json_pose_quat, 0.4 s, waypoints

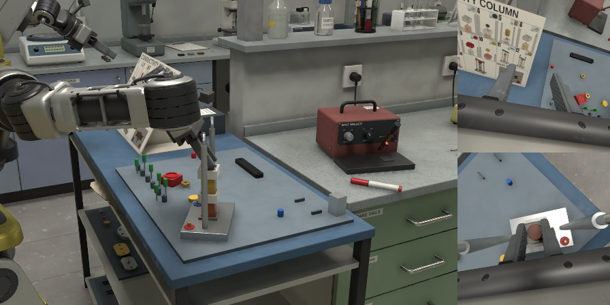R 405 -310 174, 36 -39 -85, -74 -68 0, 23. L 460 241 343, 78 -13 -62, -17 -98 -1, 54. Base. Camera -296 -1194 607, 61 71 -34, 76 -65 0
{"right": {"position": [0.405, -0.310, 0.174], "rotation": [0.110, 0.880, -0.386, 0.253], "gripper": 0.023}, "left": {"position": [0.460, 0.241, 0.343], "rotation": [0.036, 0.895, -0.080, 0.437], "gripper": 0.054}, "base": [0.000, 0.000, 0.000]}

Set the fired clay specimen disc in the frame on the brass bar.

{"right": {"position": [0.405, -0.310, 0.172], "gripper": 0.034}}
